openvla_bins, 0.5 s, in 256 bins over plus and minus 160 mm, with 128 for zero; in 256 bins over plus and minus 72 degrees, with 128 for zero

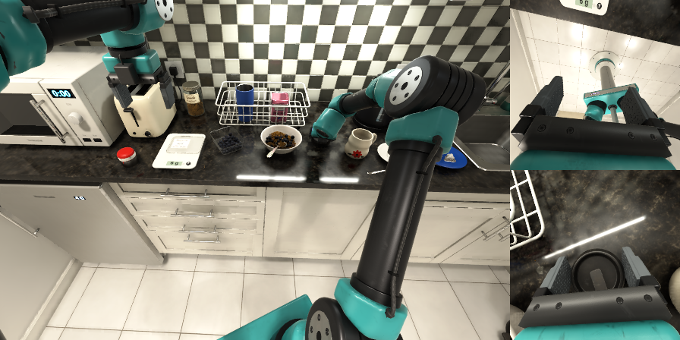R 292 -151 941, 17 5 98, 97 18 -18, 80. L -254 -165 509, 0 70 71, 100 3 -3, 94. Camera 593, 0 -70 -71

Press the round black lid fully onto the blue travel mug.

128 127 127 128 128 128 190 128 128 128 128 128 128 255
